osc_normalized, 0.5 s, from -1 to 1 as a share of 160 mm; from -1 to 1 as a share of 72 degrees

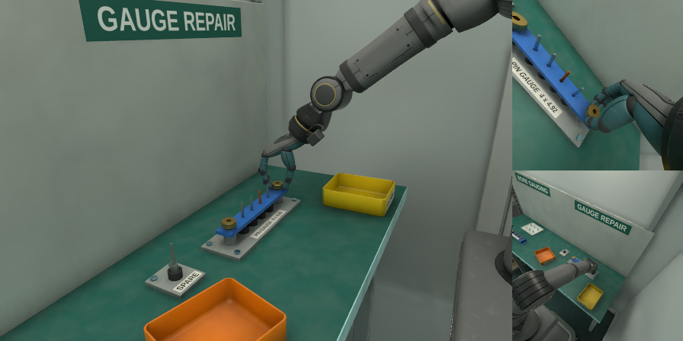R 525 -77 851, -1 -2 -100, 99 12 -1, 19, tips 13 24 104, 20 56 105, 5 55 104. Base. Camera 199 552 1142, 48 -80 -35, -86 -51 -3

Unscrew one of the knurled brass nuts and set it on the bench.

[0.003, -0.006, 0.009, 0.004, -0.005, 0.768, 0.90, 0.006, 0.006, -0.006, 0.000, 0.002, -0.001, 0.000, 0.001, 0.001, 0.000, 0.000, 0.000]
